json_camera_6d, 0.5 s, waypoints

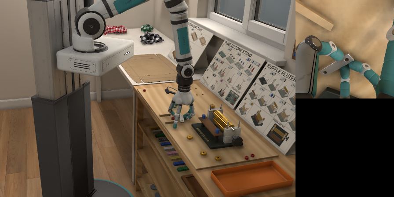R 168 97 1750, -2 92 40, 100 5 -5, 17, tips 0 -17 131, 111 -36 131, 9 13 132, -9 14 132, -110 -35 132. Base. Camera 792, 3 -92 -40
{"arm": {"position": [0.168, 0.097, 1.750], "rotation": [0.068, -0.395, 0.916, 0.997, 0.049, -0.053], "gripper": 0.017, "thumb": [0.000, -0.017, 0.131], "index": [0.111, -0.036, 0.131], "middle": [0.009, 0.013, 0.132], "ring": [-0.009, 0.014, 0.132], "little": [-0.110, -0.035, 0.132]}, "base": [0.000, 0.000, 0.000]}

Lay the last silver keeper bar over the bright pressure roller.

{"arm": {"position": [0.171, 0.071, 1.735], "rotation": [0.085, -0.401, 0.912, 0.996, 0.058, -0.067], "gripper": 0.003, "thumb": [0.000, -0.012, 0.129], "index": [0.113, -0.037, 0.129], "middle": [0.008, 0.011, 0.131], "ring": [-0.008, 0.011, 0.130], "little": [-0.110, -0.035, 0.132]}, "base": [0.000, 0.000, 0.000]}
